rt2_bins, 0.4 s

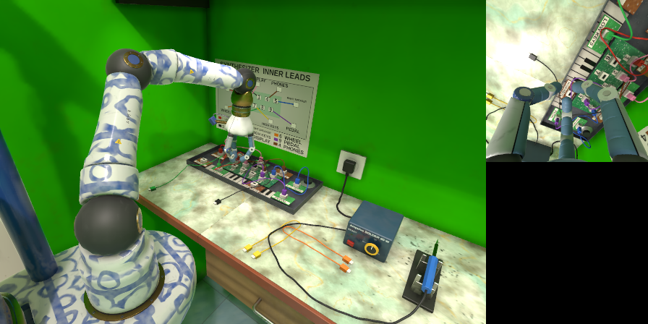R 519 159 1006, -7 2 -100, 99 9 -7, 21, tips 0 -18 146, 16 9 146, -16 9 146. Base. Camera -34 -445 1427, 61 63 -47, 73 -68 3

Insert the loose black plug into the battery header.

0 90 110 108 119 196 121 218 128 126 129 132 130 130 125 130 130 128 128 128
